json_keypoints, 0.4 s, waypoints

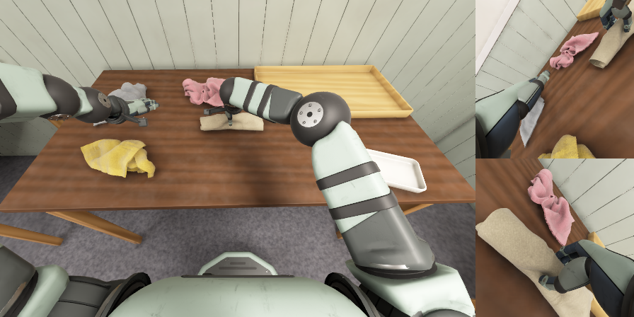R 653 30 34, 0 1 -100, 100 4 0, 20, tips 13 21 105, 18 54 104, 3 54 104, -10 64 102. L 528 286 129, 10 0 -100, -100 1 -10, 24, tips 46 -87 62, 22 -120 82, 4 -129 85, -15 -122 81. Base. Head 0 55. Camera 127 2 523, 57 0 -82, 0 -100 0
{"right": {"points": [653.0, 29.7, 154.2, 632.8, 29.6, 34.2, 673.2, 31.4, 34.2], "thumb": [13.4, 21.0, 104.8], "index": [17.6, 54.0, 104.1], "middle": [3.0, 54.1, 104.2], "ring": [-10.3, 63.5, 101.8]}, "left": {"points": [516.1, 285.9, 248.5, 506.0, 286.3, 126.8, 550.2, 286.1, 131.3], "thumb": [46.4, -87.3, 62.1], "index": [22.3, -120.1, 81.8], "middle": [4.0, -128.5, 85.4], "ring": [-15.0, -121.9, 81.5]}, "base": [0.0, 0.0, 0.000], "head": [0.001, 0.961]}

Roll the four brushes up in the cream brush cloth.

{"right": {"points": [631.7, 28.1, 172.2, 617.5, 28.2, 52.2, 646.9, 29.6, 52.3], "thumb": [13.5, 21.5, 103.4], "index": [17.6, 47.0, 104.1], "middle": [3.9, 41.7, 104.0], "ring": [-10.3, 63.1, 101.8]}, "left": {"points": [515.7, 285.8, 248.6, 505.8, 286.2, 126.9, 550.1, 285.9, 131.5], "thumb": [46.7, -87.3, 62.5], "index": [21.8, -119.5, 83.2], "middle": [4.1, -128.5, 85.3], "ring": [-14.7, -120.9, 82.4]}, "base": [0.5, 0.0, 0.000]}
